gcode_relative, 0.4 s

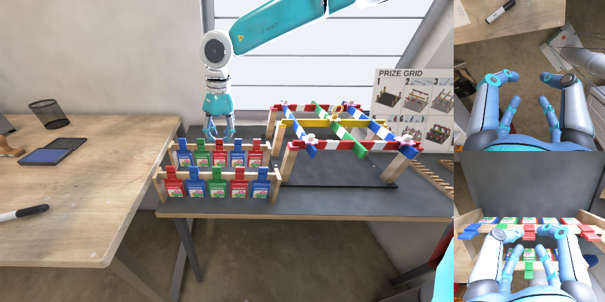R 503 -241 884, -1 2 -100, -98 -22 0, 30, tips 0 -20 123, 25 0 123, 0 23 123, -23 0 123. L 366 283 1082, 0 0 -100, 6 -100 0, 48, tips 0 31 123, 31 0 123, 0 -31 123, -31 0 123. Base. Head -32 38. Camera 150 -46 1140, 67 -42 -62, -53 -85 0

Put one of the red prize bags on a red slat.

T1 G91 G1 X0.9 Y0.3 Z-12.9 A0.0 B0.0 C0.0 S14.1
T1 M100 (thumb) 0.0 7.7 0.1
T1 M100 (index) -4.5 0.0 0.0
T1 M100 (middle) 0.0 -6.5 0.1
T1 M100 (ring) 5.6 0.0 0.1
T2 G91 G1 X0.0 Y0.0 Z0.0 A0.0 B0.0 C0.0 S48.2
